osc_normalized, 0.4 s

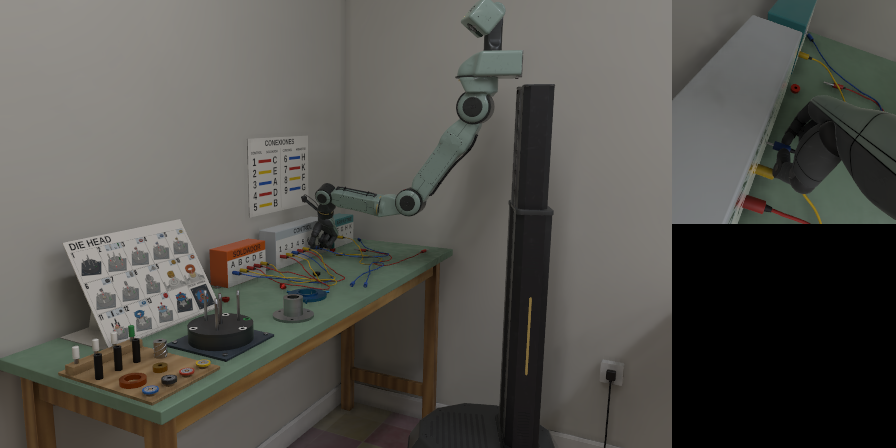R 693 -202 41, 41 16 -90, -40 -85 -34, 0, tips 22 42 128, 24 68 131, 8 54 76, -13 52 67. Base. Camera 202 2208 586, 16 -97 -18, -99 -16 0

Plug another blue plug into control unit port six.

[0.008, -0.001, 0.001, 0.000, 0.000, 0.000, 1.00, 0.002, 0.006, -0.006, 0.003, -0.010, -0.009, 0.000, 0.000, 0.000, 0.000, 0.000, 0.000, 0.000, 0.000, 0.000]
